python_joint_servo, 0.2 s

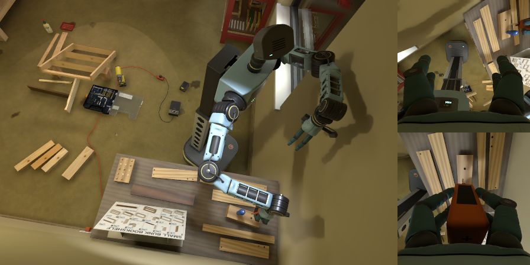R joints 48 69 -41 92 -106 99 -95, 473 -436 302, 0 -2 -100, 34 -94 2, 34, tips 19 -22 130, 19 27 131, -19 25 131, -19 -24 131. L joints 124 -13 -85 55 -60 105 -16, 392 -127 568, 0 0 -100, 0 -100 0, 112, tips 19 66 131, 19 -66 131, -19 -66 131, -19 66 131. Torso joints 861. Base. Camera 223 -751 1441, -19 36 -91, 79 61 8
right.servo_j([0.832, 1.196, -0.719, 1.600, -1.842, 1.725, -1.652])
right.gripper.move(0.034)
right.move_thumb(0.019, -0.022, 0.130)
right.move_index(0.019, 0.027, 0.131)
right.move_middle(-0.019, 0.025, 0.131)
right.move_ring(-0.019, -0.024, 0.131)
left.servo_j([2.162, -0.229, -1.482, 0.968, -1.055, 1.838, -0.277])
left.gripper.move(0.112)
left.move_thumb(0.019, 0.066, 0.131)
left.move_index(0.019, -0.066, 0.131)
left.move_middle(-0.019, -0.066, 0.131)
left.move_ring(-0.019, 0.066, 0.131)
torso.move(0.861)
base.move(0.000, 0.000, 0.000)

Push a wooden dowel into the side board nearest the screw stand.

right.servo_j([0.831, 1.200, -0.717, 1.601, -1.839, 1.725, -1.653])
right.gripper.move(0.019)
right.move_thumb(0.018, 0.016, 0.105)
right.move_index(0.019, -0.031, 0.081)
right.move_middle(-0.019, -0.030, 0.082)
right.move_ring(-0.019, 0.031, 0.083)
left.servo_j([2.163, -0.233, -1.482, 0.965, -1.055, 1.838, -0.276])
base.move(-0.001, -0.003, -0.030)
